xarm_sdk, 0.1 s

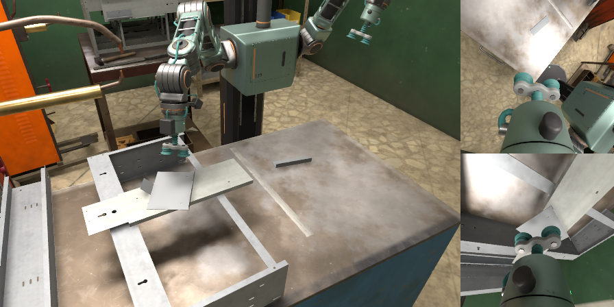R 644 -600 987, 28 -17 -94, 71 70 9, 40. L 545 53 1161, -1 -37 -93, -89 -42 18, 40. Camera 1335 -775 1492, -73 35 -58, 43 90 0
right.set_servo_cartesian([643.8, -600.2, 986.6, 174.8, 18.6, 133.3])
right.set_gripper_position(850)
left.set_servo_cartesian([545.0, 53.4, 1161.0, 169.1, -18.6, -61.3])
left.set_gripper_position(850)

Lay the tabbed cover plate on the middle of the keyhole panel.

right.set_servo_cartesian([620.0, -585.5, 1005.3, 173.9, 22.0, 133.0])
left.set_servo_cartesian([544.5, 53.6, 1161.2, 169.2, -18.7, -61.3])
